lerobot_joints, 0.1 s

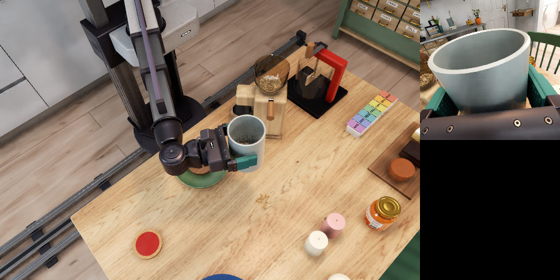R joints 26 140 164 91 -86 90, 772 -153 287, 50 87 2, 87 -50 0, 90. Torso joints 564. Camera 1071 -463 954, -46 31 -83, 65 75 -8
{"j1.pos": 26.3, "j2.pos": 139.6, "j3.pos": 163.6, "j4.pos": 91.0, "j5.pos": -86.4, "j6.pos": 90.1, "grip.pos": 95, "t1.pos": 564.3}

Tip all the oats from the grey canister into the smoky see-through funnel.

{"j1.pos": 26.4, "j2.pos": 139.9, "j3.pos": 163.8, "j4.pos": 90.9, "j5.pos": -86.5, "j6.pos": 90.1, "grip.pos": 85, "t1.pos": 592.1}
